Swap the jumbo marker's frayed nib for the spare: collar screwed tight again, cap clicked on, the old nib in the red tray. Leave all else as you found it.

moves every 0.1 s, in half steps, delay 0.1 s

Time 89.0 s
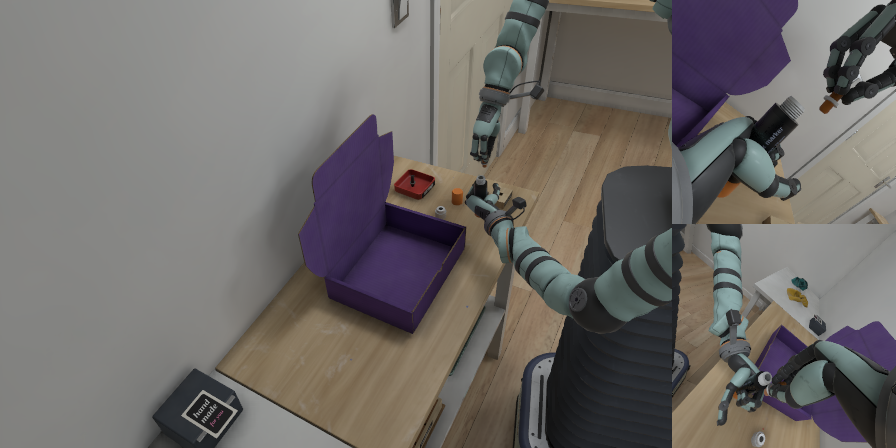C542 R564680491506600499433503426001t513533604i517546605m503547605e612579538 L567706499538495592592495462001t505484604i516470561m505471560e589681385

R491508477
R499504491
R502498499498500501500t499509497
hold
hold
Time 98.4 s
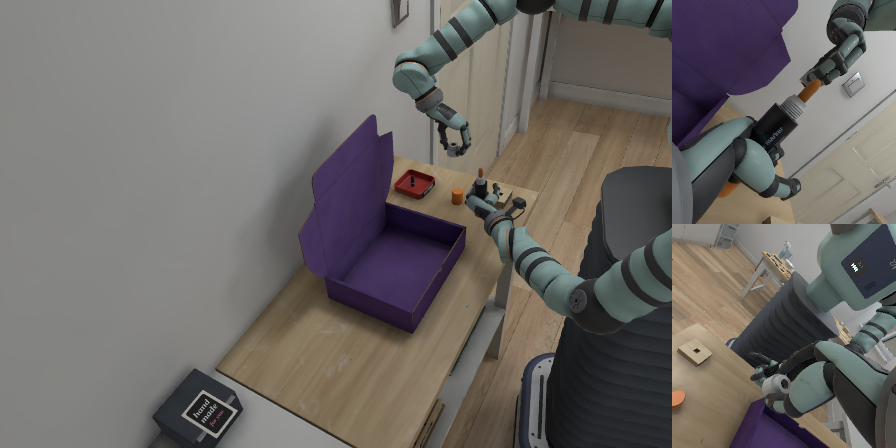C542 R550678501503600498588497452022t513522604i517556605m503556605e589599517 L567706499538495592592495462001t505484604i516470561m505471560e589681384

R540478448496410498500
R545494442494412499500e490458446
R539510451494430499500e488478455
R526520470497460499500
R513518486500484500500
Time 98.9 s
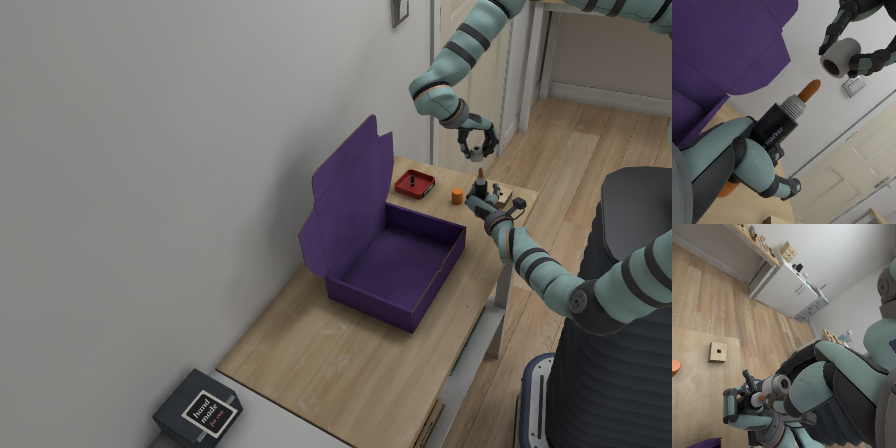C542 R560676489506600497597495523022t513522604i517556605m503556605e587591507 L567706498538495592592495462001t505484604i516470561m505471560e589681384

R505510497500496500500t500516496i500490498
hold
hold
R503496498
hold
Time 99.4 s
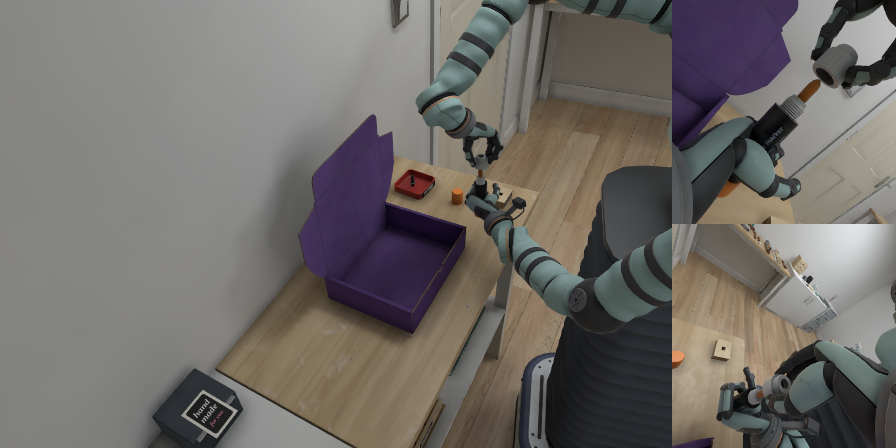C542 R561679488506600497595495530022t512522604i518556605m503556605e586592506 L567706499538495592592495462001t505484604i516470561m505471560e589681384

R502498499
R502510499
R502522499502500499500
R503526498
R505526497
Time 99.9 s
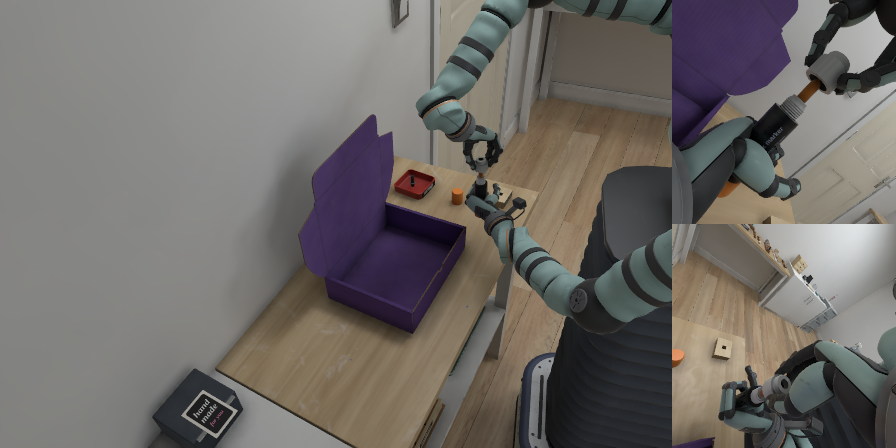C542 R561682487506600498595494530022t511522604i518556605m503556605e585594505 L567706499538495592592495462001t505484604i516470561m505471560e589681384

R503522498
R503518498
R504516499t503516496
R504512499
R503506498
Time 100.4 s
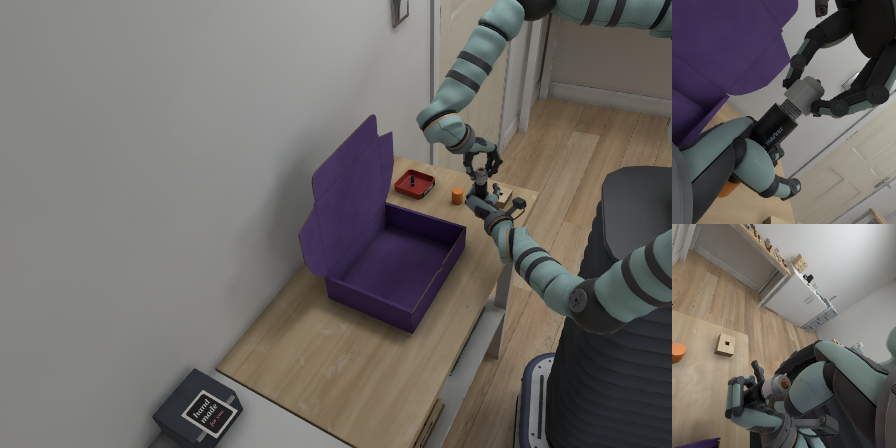C542 R561689487507600498595494530022t511522604i518556605m503556605e584599505 L567706499538495592592495462001t505484604i516470561m505471560e589681384

R502502499500502500500
R502500499500516500500
R502500499502532499500
R503500501503550498500
R503498501503566498500
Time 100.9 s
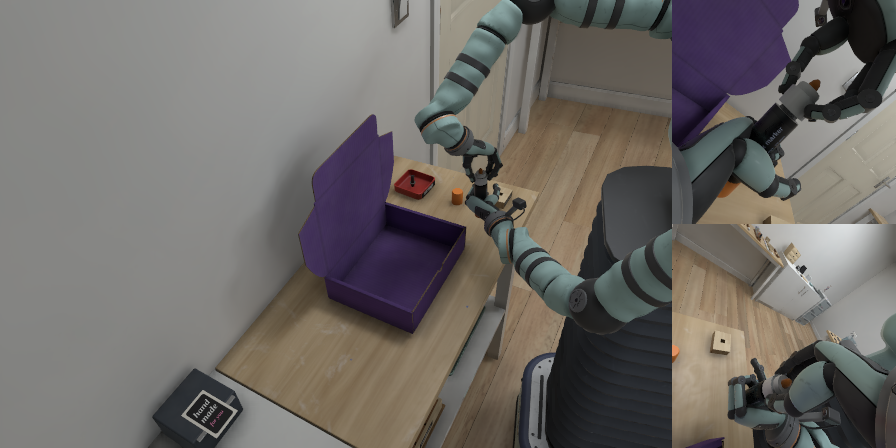C542 R561690487507600498598494518022t512522604i518556605m503556605e584601507 L567706498538495592592495462001t505484604i516470561m505471560e589681384

R503498501505582497500
R504500502505594497500
R504500502505598497500
R503498501507600495500e538504569
R504498499507600495500
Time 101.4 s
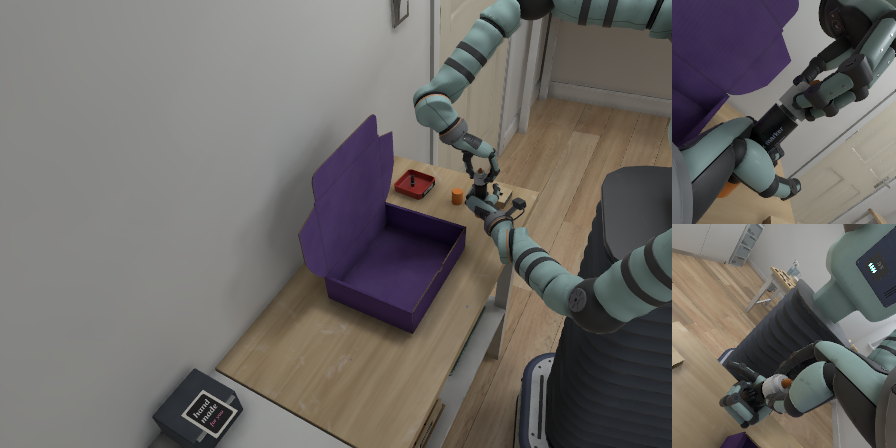C542 R561690487508600497581492443021t512522604i518556605m503556605e591605522 L567706499538495592592495462001t505484604i516470561m505471560e589681385

R504498499505600497500
R503498498505600497500
R503500498505598497500e546474546
R503498498505598497500
R503498498505600497500
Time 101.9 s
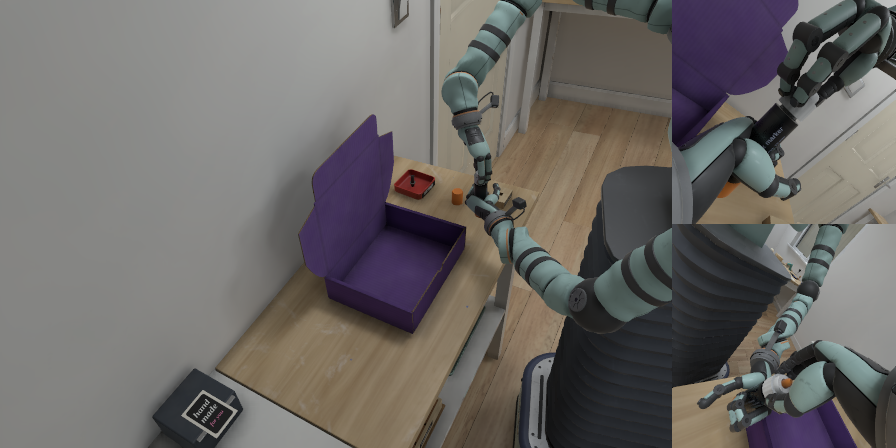C542 R562690487508600495501495400021t512522604i518556605m503556605e604600538 L567706499538495592592495462001t505484604i516470561m505471560e589681384

R503500498505600497500
R502498496505600497500
R501498494507600495500
R502498496508598497500t504516495i499490497
R502498499508598497500e473488465
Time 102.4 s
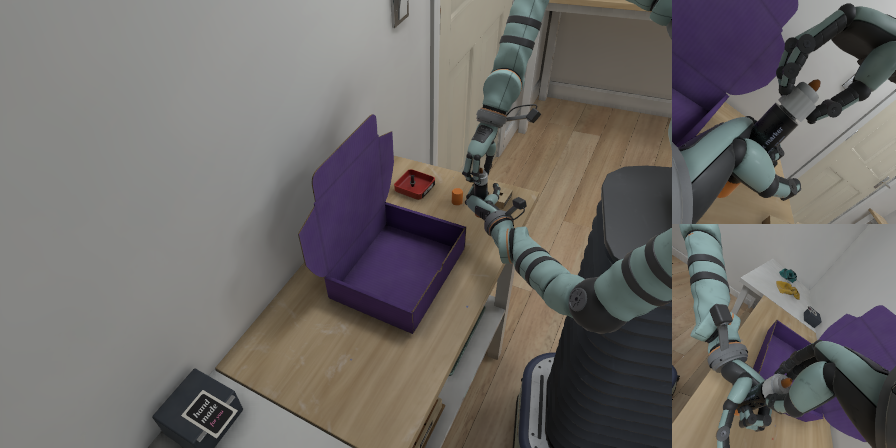C542 R562690487507600493419501442021t512522604i518556605m503556605e605587536 L567706499538495592592495462001t505484604i516470561m505471560e589681384

R502498499508600497500e482522491
R504500499508600497500e482550503
R506500501507592495500e481564501
R504500499505556497500e488544504
hold
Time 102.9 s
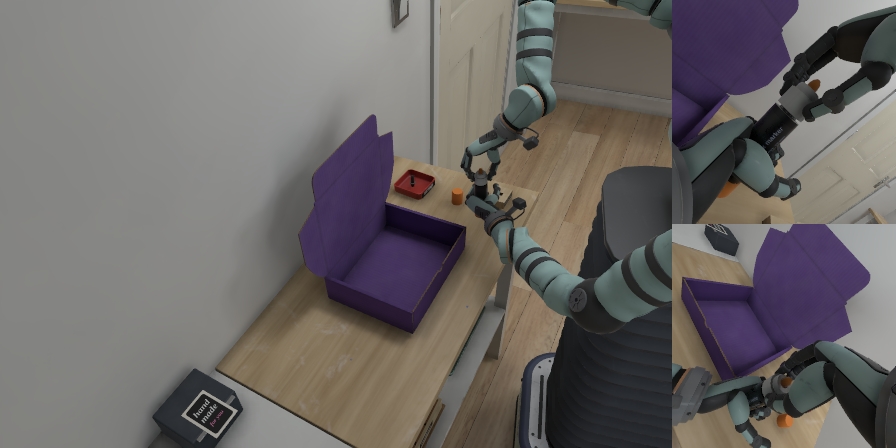C542 R562690487504600494405506530021t514522604i518556605m503555605e600593532 L567706499538495592592495462001t505484604i516470561m505471560e589681384

R505498497t501515496
hold
Rt500512497i499492498m500496499
Rt500504499i500497499m500499499
Rt500499500i500501500m500501500
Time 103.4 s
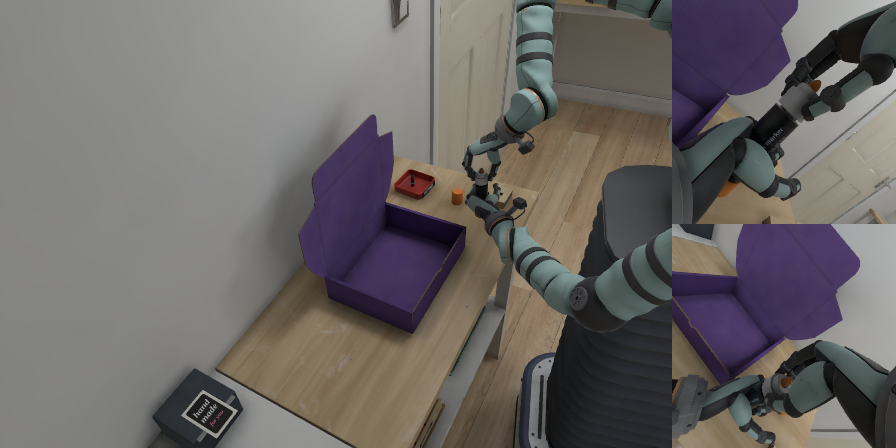C542 R562690487504600495408506538022t513522604i518557605m503556605e599595532 L567706499538495592592495462001t505484604i516470561m505471560e589680385

Ri500501500m500501500
R501498497502496499500t500498500i500501500m500501500
R501498497502478499500t500498500i500502500m500502500
R501498497502454499500t500494500i500505500m500506500
R500498500499428498500t500494500i500506500m500508500
R500498500496408501500m500506500e537484533
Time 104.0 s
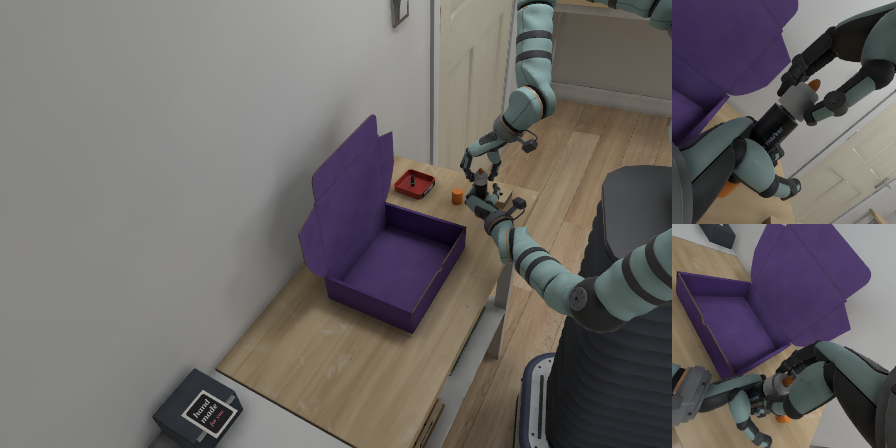C542 R562690487506600497402506520029t513518604i518561606m503560605e601595535 L567706499538495592592495462001t505484604i516470561m505471560e589680385

R502496499492400503500t499498500i499502500
R503496498492398503500
R501494497492400503500 L501496497
R501494497492400503500m501500500
R501496497492398503500e469494466
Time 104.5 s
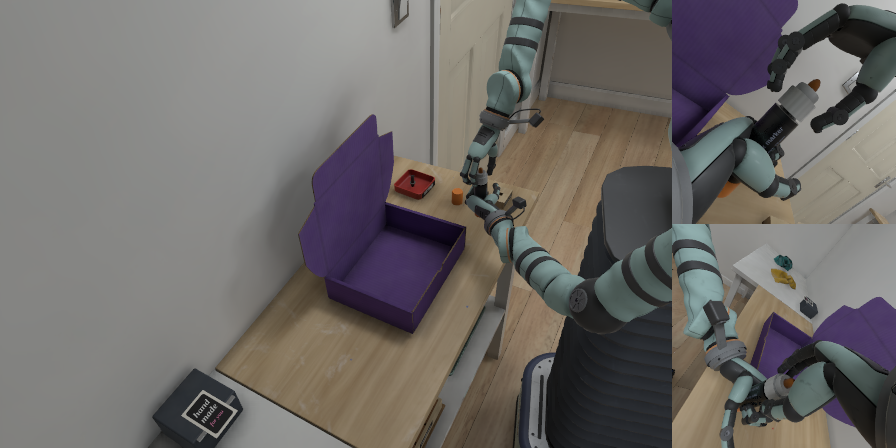C542 R562691487506600497432502427039t513514604i517565606m503566605e604588535 L567706499538495592592495462001t505484604i516470561m505471560e589681384

R501496497494398502500
R503496498494400502500e472532481
R504498499494402502500
R504498502494400502500e466546472 Le497498499
R503496498494400502500
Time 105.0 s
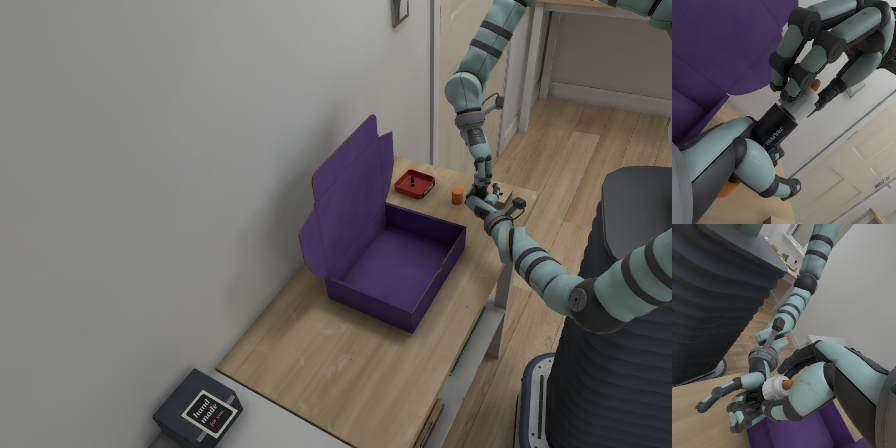C542 R562690487506600497513496401039t513514604i517565606m504566605e598593529 L567706499538495592592495462001t505484604i516470561m505471560e589681385

R503498498497400502500
R502496496497400502500
R501496494494400502500
R502496496494400502500e472516442
R503496498495400503500
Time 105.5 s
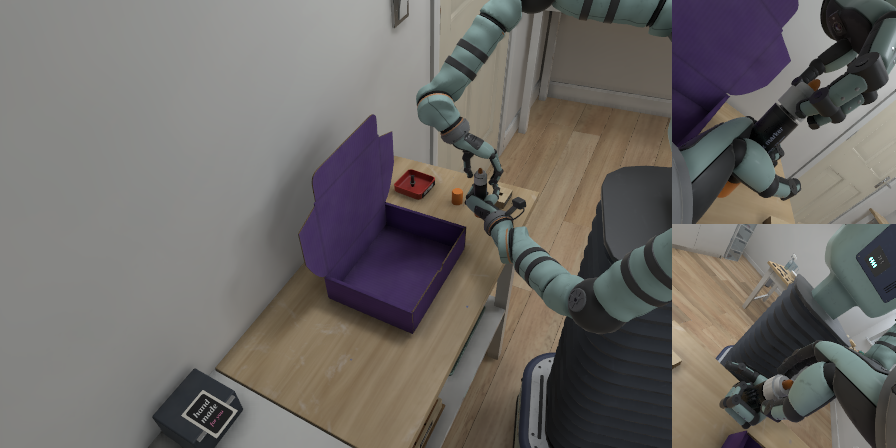C542 R562691487506600497589493456039t513514604i517565606m504566605e588600515 L567706499538495592592495462001t505484604i516470561m505471560e589681384

R503498498495400503500
R503496498495400503500
R503496498495398503500
R502496499495398503500
R502496499495400503500
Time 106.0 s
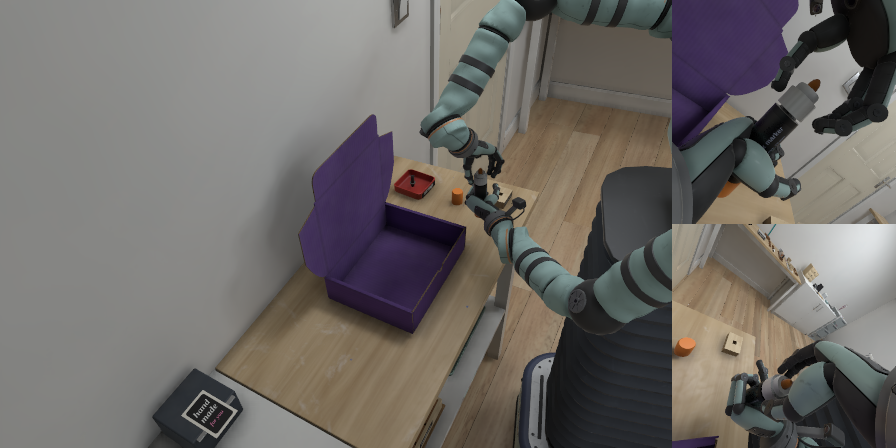C542 R562690487506600497582497558039t513514604i517565606m504566605e584595499 L567706499538495592592495462001t505484604i516470561m505471560e589681384

R503498501495400503500
R503498501494404502500
R503496498496426501500
R503496498497450502500
R502498499498474501500
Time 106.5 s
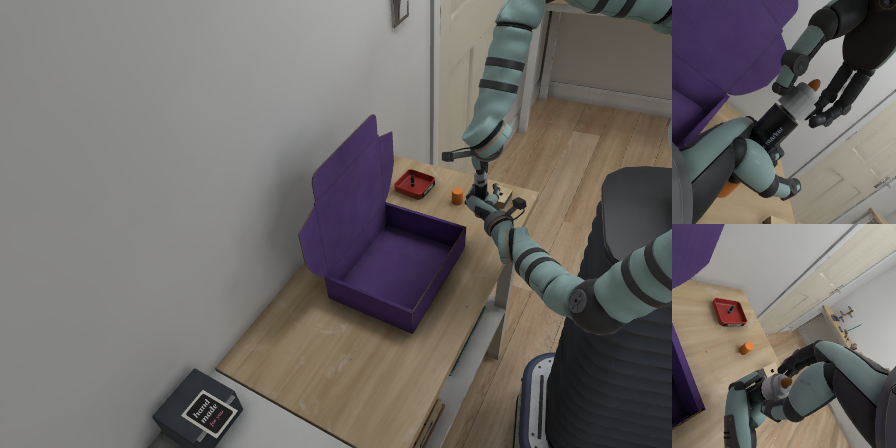C542 R562690487507600497516501599039t513514604i517565606m504566605e585586495 L567706499538495592592495462001t505484604i516470561m505471560e589681384

hold
hold
R500496500t500503500i500497500m500497500
R498494501t500505500i500494500m500495500
Rm500495500
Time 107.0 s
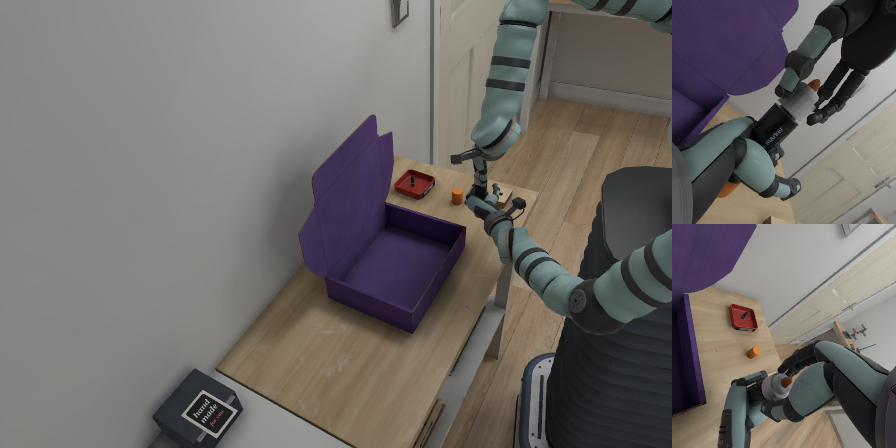C542 R562690487507600498504502600038t513514604i517564606m504565605e585585494 L567706499538495592592495462001t505484604i516470561m505471560e589681384

Rt500504500i500494500m500495500
R502498499t500504500i500494500m500495500
Rt500504500i500494500m500495500
Rt500499500i500499500m500495500
Rm500495500
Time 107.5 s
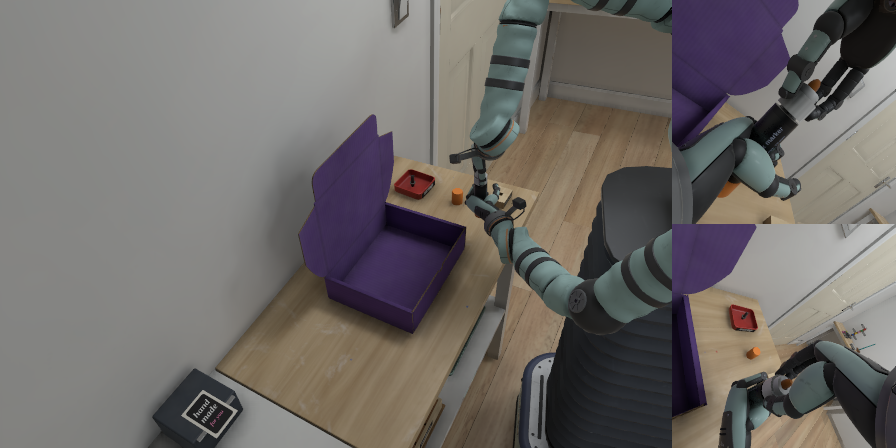C542 R561690487507600497505502600025t513519605i517556606m504557605e585585494 L567706499538495592592495462001t505484604i516470561m505471560e589681384

Rt500504500i500495499m500499500
R502498499500504500500t501511498i500492498m500499499
R502498499500526500500t501512498i500492498
R503498501503554501500t501513497i500492498m500497499
R503498501506578498500i499491497m500496498
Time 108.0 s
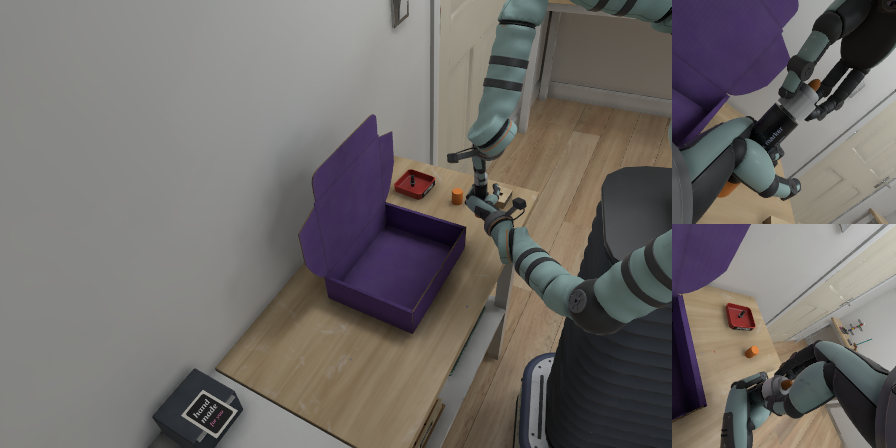C542 R561690487506600497513502599023t512520605i518555606m504555605e585586495 L567706498538495592592495462001t505484604i516470561m505471560e589681384

R503498501508596497500t502513497i499490497
R502498499506602498500t503515496i499489497
R502498499505602497500t503517495i499488496m500495498
R503498501505604497500
R504496499506602498500
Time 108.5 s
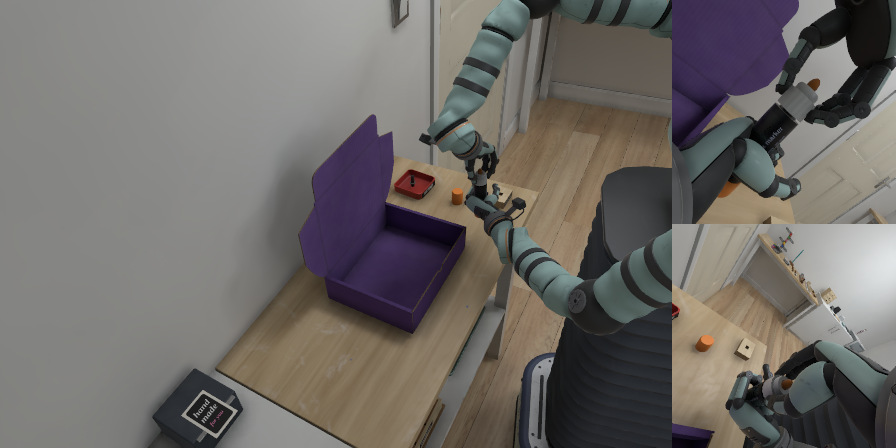C542 R561690487506600497590495543022t512521604i518555606m504555605e584599503 L567706498538495592592495462001t505484604i516470561m505471560e589681384

R504496499506602498500
R503498501506602498500e517516556
R503498501506602498500
R502496499506602498500
R502498499505602497500
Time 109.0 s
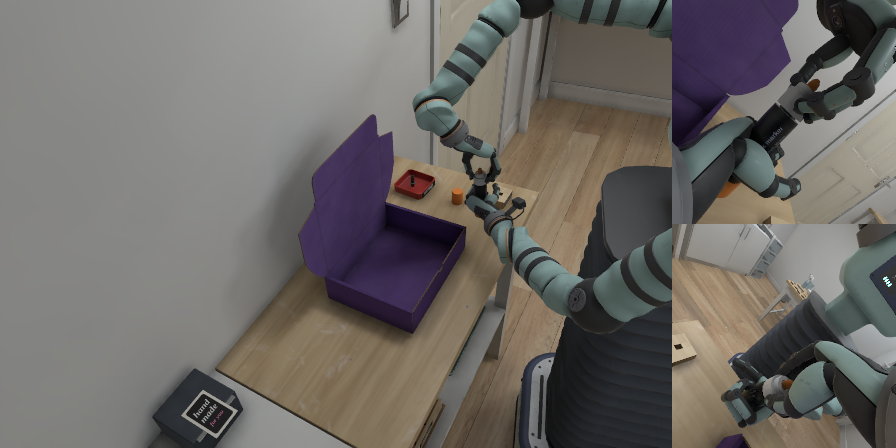C542 R561690487506600498589494456022t513521604i517555606m503555605e588602516 L567706499538495592592495462001t505484604i516470561m505471560e589681384

R502498499506602498500
R502496499506604498500
R503496498506604498500
R502496496507602500500e545466540
R501496497507602500500
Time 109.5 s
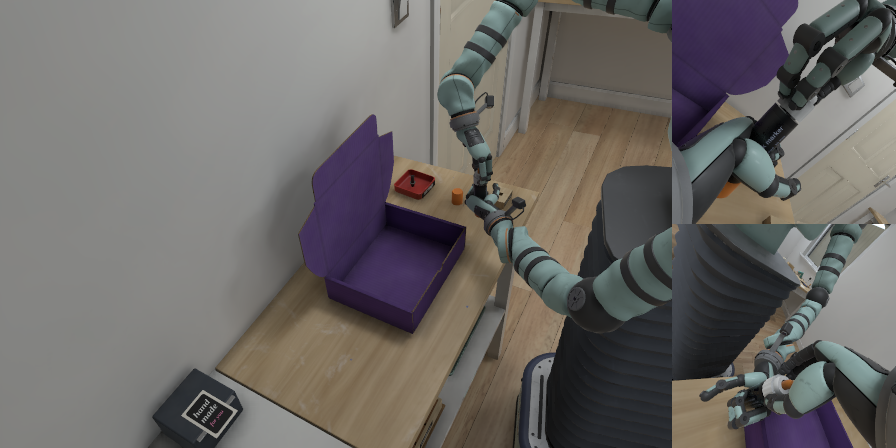C542 R562691487507600497510496401022t513521604i517555606m503555605e601598535 L567706499538495592592494461001t505484604i516470561m505471560e588681385

R501496497506604498500
R502496496506604498500
R499496496508602497500
R498496497508602497500
R499496498509604499500e479492473
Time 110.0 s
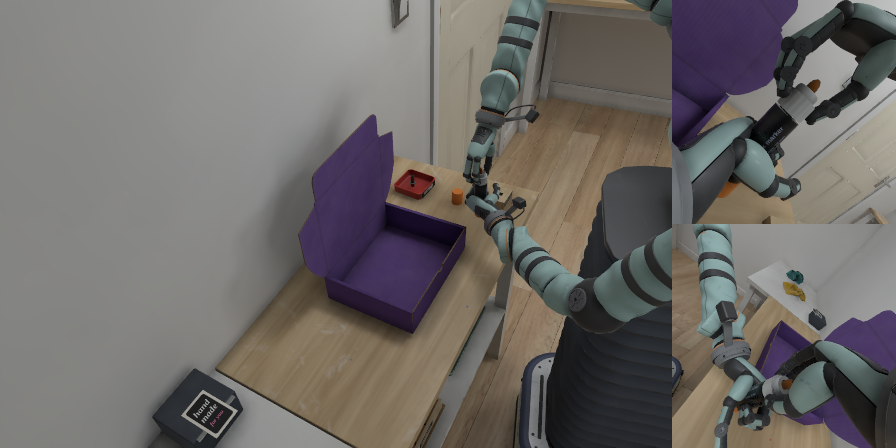C542 R561690487507600496416504446022t513521604i517555605m503555605e603585533 L567706499538496592592495462001t505484604i516470561m505471560e589681384

R500498500509604499500e484528494
R502498499508602497500e477540492
R503496501508594497500e470538477
R503496498506558498500t501516496m500496499
hold
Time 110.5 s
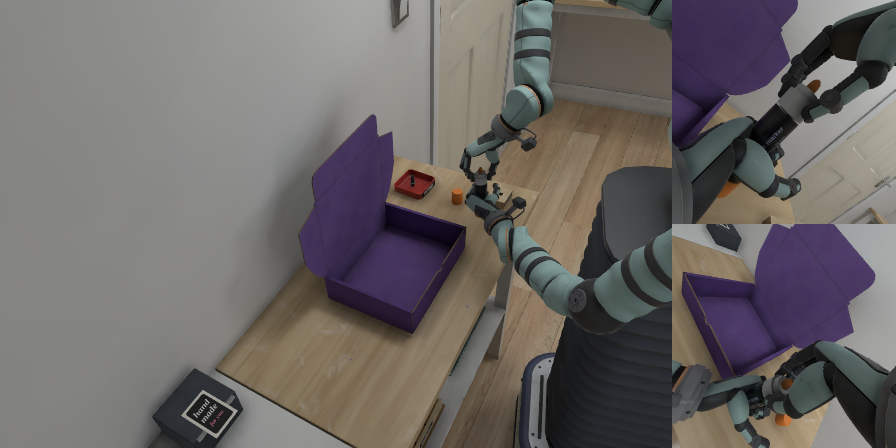C542 R561691487507600496405507530022t513521604i517555605m503555605e598592530 L567706499538496592592495462001t505484604i516470561m505471560e589681384

hold
R502496499501500502500
hold
hold
Rt501512497i500490497
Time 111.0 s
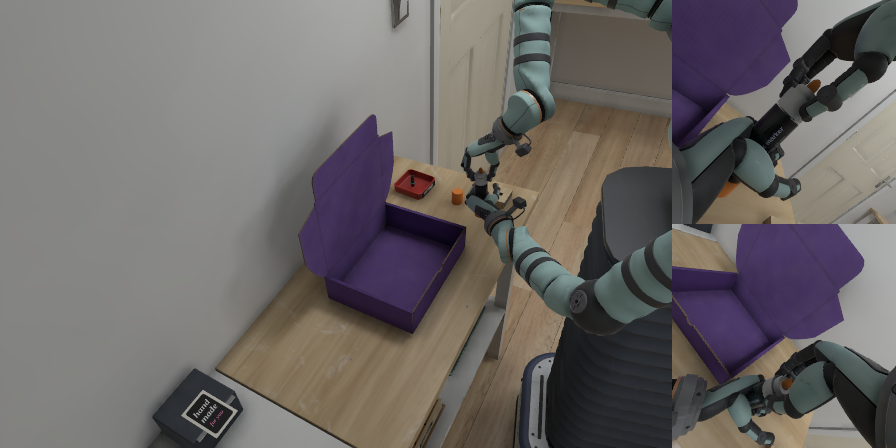C542 R561691487506600497408507538022t512521604i517555605m503555605e597592528 L567706499538496592592495462001t505484604i516470561m505471560e589682384

Rt500504499i500497499m500499499
Rt500499500i500501500m500501500
R502496499500496500500t500499500i500501500m500502500
R503496501498476501500t500498500i500502500m500502500
R503498501497454502500t500498500i500502500m500502500
R503498501496428501500t500495500i499507500m500506500
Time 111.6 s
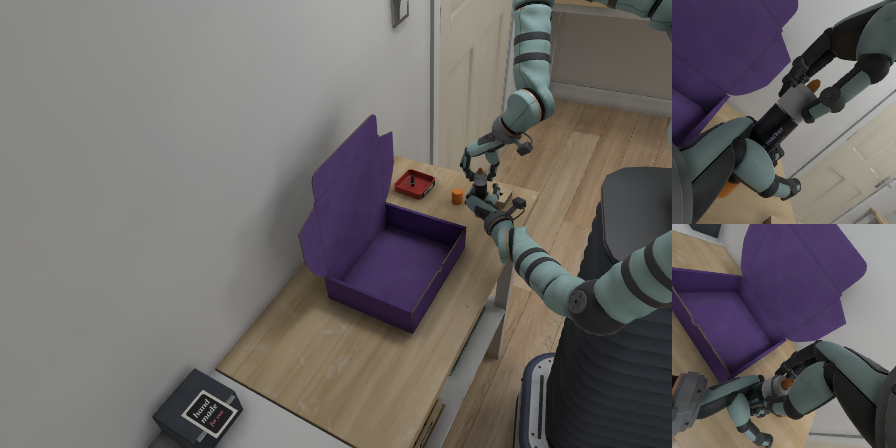C542 R561690487506600498405506531026t513518604i518557606m503557605e599593530 L567706499538496592592495462001t505484604i516470561m505471560e589682384

R503498501494408502500t500494500i500508500m500507500e541490542
R503496498492400503500t500497500i500506500m500506500
R503496498492400503500
R502498499493400505500
R501496497494398502500
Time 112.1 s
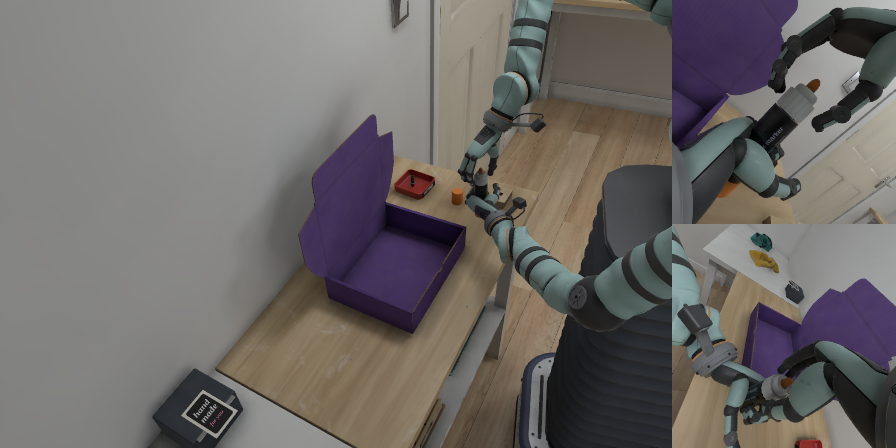C542 R562691487506600497419503441039t512514604i518566606m503565605e606589538 L568706499538496592592495462001t505484604i516470561m505471560e589680385

R501496497494398502500e470504470
R501496497494400502500i500499499
R503498498494400502500e467530474
R503498498494400502500
R504496499494400502500e463544467 Le498502501
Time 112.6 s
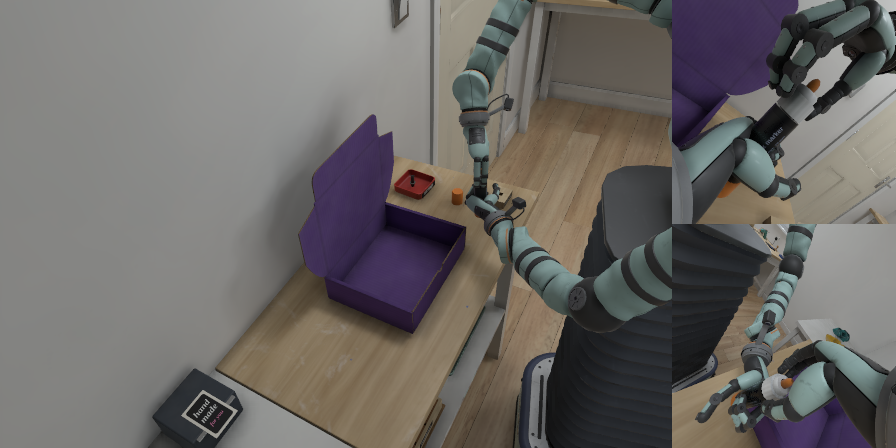C542 R562691487505600497504497400039t512514604i518565605m503565605e598594530 L567706499538495592592495462001t505484604i516470561m505471560e589681385

R503496498494400502500
R502498499497400502500
R501496497497400502500
R502496496494400502500
R502496496494400502500e473516443
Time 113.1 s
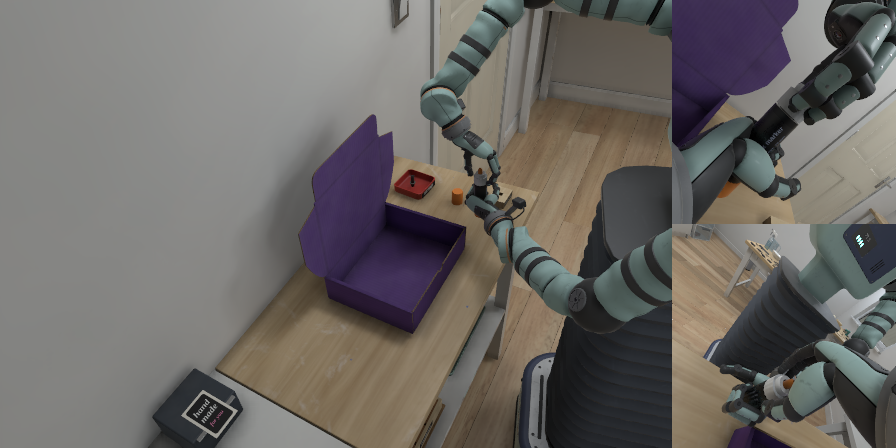C542 R562691488506600497585494447039t512514604i518565605m503565605e588601515 L567706499538495592592495462001t505484604i516470561m505471560e589681384

R502496496495400503500
R502498496495400503500
R503498498495400503500
R503496498495398503500
R503496498495398503500
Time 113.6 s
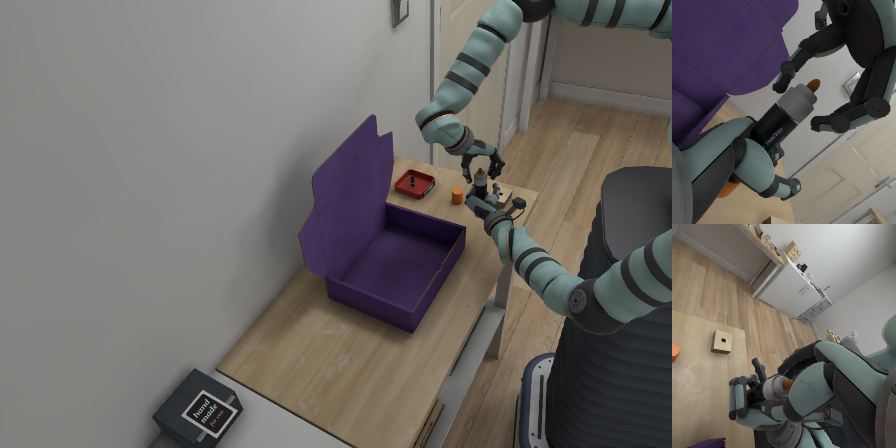C542 R561691487506600497595495531039t512514604i518565605m503565605e584599504 L567706499538495592592495462001t505484604i516470561m505471560e589681384

R502496499495400503500
R502498499495402503500
R502498499495406503500
R502496499495424503500
R502496499497448502500
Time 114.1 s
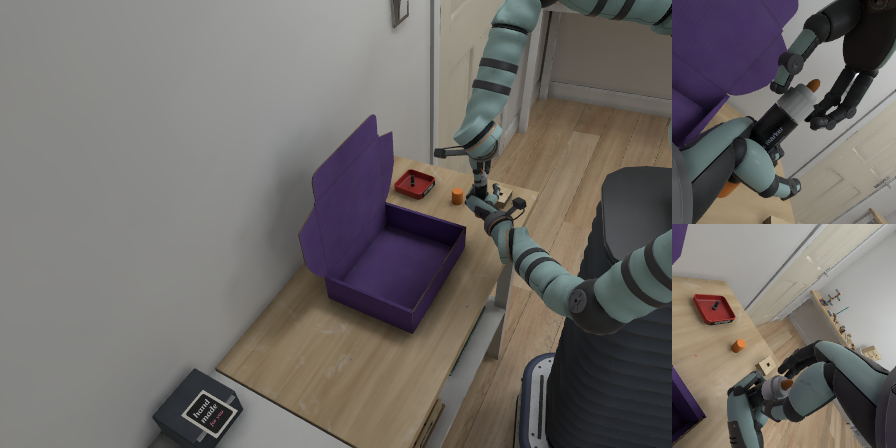C542 R561691487506600497528501596039t512514604i518565605m503565605e585588496 L567706499538495592592495462001t505484604i516470561m505471560e589681384

R503496501498474501500
R503498501500494500500
R502498499
hold
Rt500503500i500498500m500497500
